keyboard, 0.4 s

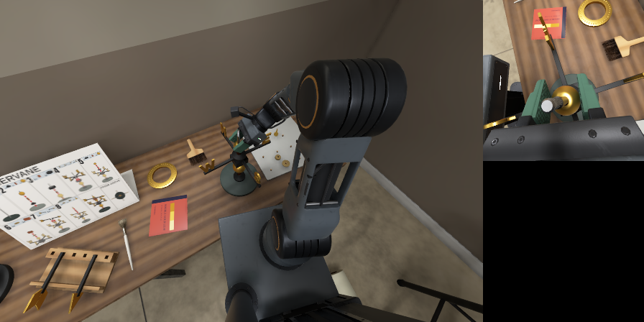R -17 505 393, -69 68 -25, -34 0 94, 38. Base. Camera 786, 0 84 54, 100 0 0

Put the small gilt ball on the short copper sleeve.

> f5 x10
